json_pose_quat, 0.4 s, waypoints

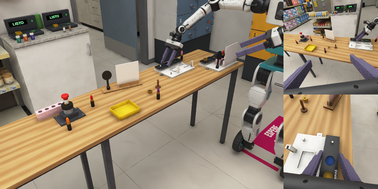R 453 -657 846, 57 -2 -82, -3 -100 0, 53. L 574 -57 1130, 32 -80 -50, -93 -37 0, 128. Base. Camera 1614 446 1531, -55 -66 -51, -75 66 -4
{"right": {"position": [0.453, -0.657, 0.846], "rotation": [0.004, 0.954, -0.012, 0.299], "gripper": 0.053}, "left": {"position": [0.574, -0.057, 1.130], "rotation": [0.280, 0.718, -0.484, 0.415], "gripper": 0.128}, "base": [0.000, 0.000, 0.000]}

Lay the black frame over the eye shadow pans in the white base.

{"right": {"position": [0.453, -0.657, 0.845], "rotation": [0.005, 0.954, -0.012, 0.299], "gripper": 0.070}}
